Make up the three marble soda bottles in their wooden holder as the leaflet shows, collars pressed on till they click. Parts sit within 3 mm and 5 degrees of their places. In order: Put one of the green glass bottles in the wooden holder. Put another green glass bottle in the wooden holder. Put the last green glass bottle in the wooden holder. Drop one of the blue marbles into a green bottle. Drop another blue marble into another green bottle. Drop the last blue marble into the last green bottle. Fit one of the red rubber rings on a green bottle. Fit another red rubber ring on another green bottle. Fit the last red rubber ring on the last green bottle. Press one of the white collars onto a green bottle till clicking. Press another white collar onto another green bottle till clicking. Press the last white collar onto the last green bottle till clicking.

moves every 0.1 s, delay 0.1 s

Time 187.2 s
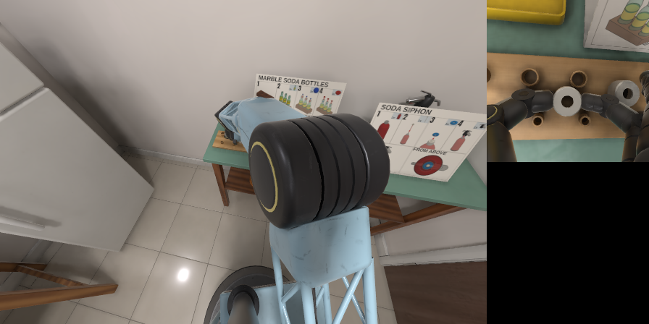C555 R499661398516590541597492479029t500472657i530600674m500524659r470607670e518541274 E583555

R513471489500504501500r500492504
R522474482500505500500i500498501r500492504
R530478476500507500500r500494503e513478478
R535478473500509500500e515477476
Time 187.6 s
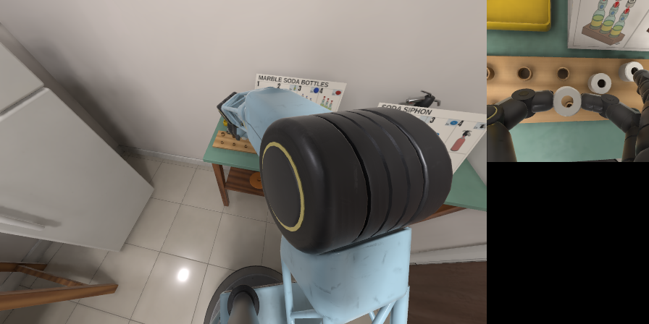C555 R506650392518590540596492473029t500472657i530595676m500524659r470598675e523532265 E583555

R537478471499510500500e516478475
R537477471499510500500e516479474
R538477473499510500500e515481474
R539476475499510499500e510483475
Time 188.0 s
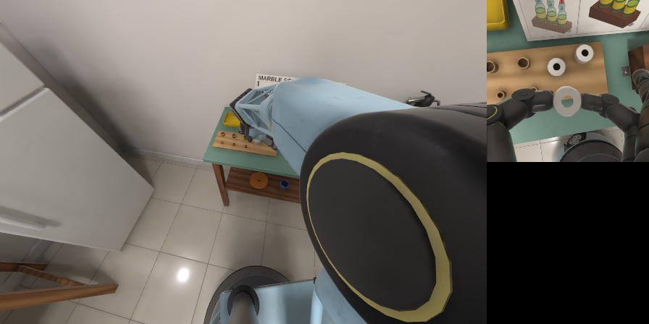C555 R520642382523590538592493461029t500472657i530595676m500524659r470595676e528525257 E583555

R541474480499511499500
R542473485499512500500
R543473491499512500500
R543471496499512499500
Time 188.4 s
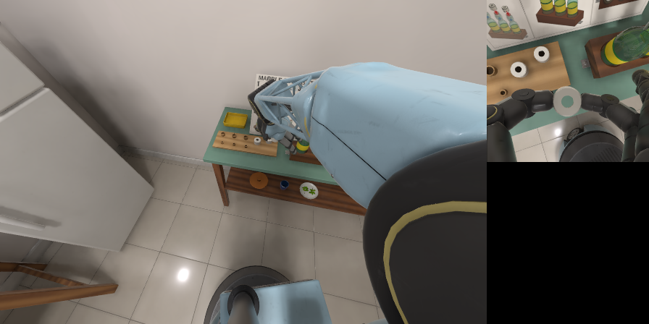C555 R540629372529590533583493445029t500472657i530595676m500524659r470595676e533517245 E583555

R541472500499512499500
R539474502500512500500
R533478502500510500500
R526482502500507499500
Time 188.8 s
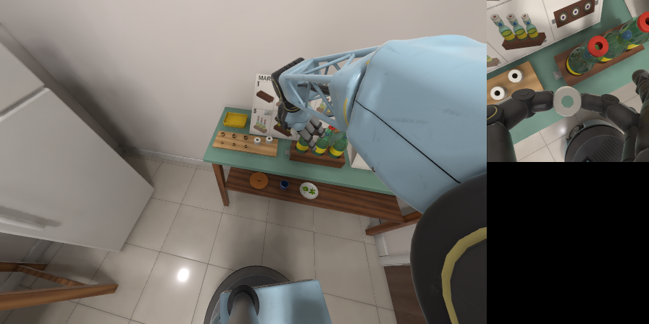C555 R557618372534590527572493431029t500472657i530595676m500524659r470595676e537517244 E583555

R518489501500505499500
R510496500500503500500
R505500500500502500500
R502500500500501499500
